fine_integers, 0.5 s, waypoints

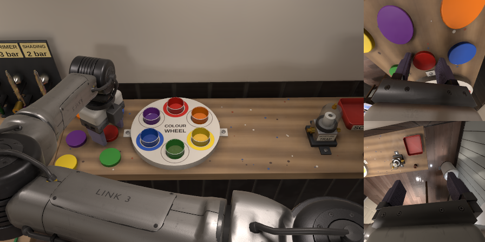R 459 -139 309, 0 0 -100, 0 -100 0, 94. L 466 546 18, -1 1 -100, 85 -53 -1, 56. Base. Camera -66 379 637, 66 -2 -75, -4 -100 -1
45871,-13852,30948,-31410,2,-2,9400,46558,54646,1753,-27416,-15167,63,5562,0,0,0

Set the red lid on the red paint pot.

45868,-13861,30951,-31408,6,1,9400,46557,54647,1353,-27426,-15167,49,4562,-5,-2,0
